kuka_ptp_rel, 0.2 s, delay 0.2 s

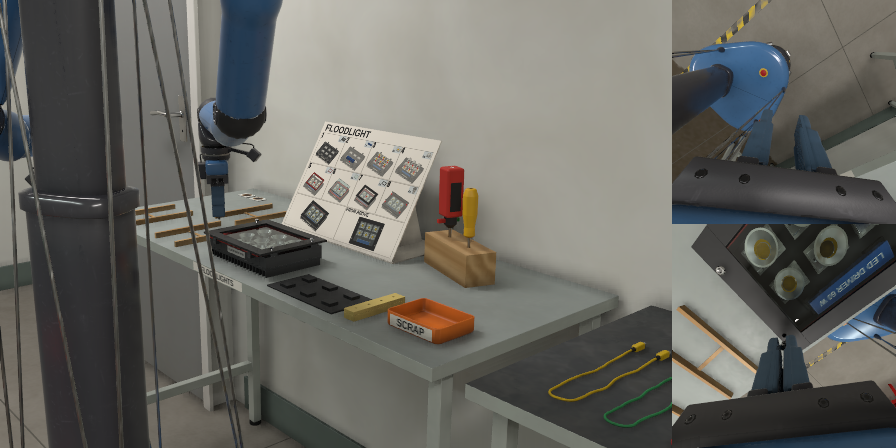R joints -37 25 64 0 -89 -82, 483 88 103, 1 0 -100, -87 -49 0, 8. L joints 9 -43 127 0 -84 -84, 170 229 98, 0 0 -100, 97 25 0, 28. Torso joints 816. Base. Camera -1143 -804 557, 91 34 -26, 35 -94 0

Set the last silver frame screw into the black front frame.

R: PTP_REL {A1 0.06, A2 -0.15, A3 -0.36, A4 0.01, A5 0.52, A6 -0.05}
R: GRIP(0.0)
L: PTP_REL {A1 -0.18, A2 -0.03, A3 0.03, A4 -0.01, A5 0.01, A6 0.18}
